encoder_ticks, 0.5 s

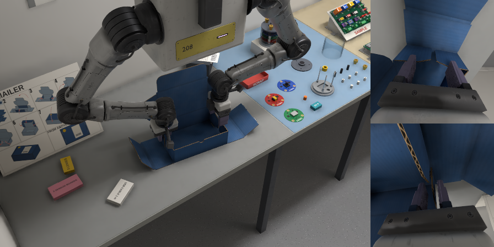R joints -25 31 -69 114 1 -80 -104, -60 -96 878, -25 2 -97, -8 -100 0, 24. L joints -7 39 -92 122 -8 -83 -2, -15 130 905, 0 0 -100, 100 -8 0, 67. Torso joints 598. Base. Camera 1056 -610 2151, -62 34 -70, 50 87 -2
1760,2400,1268,3346,2056,1137,868,24,1971,2496,1005,3436,1958,1106,2021,67,598,0,0,2048

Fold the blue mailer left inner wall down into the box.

1718,2509,1247,3487,1875,1132,933,56,1973,2493,1007,3421,1960,1116,2021,68,598,0,0,2048
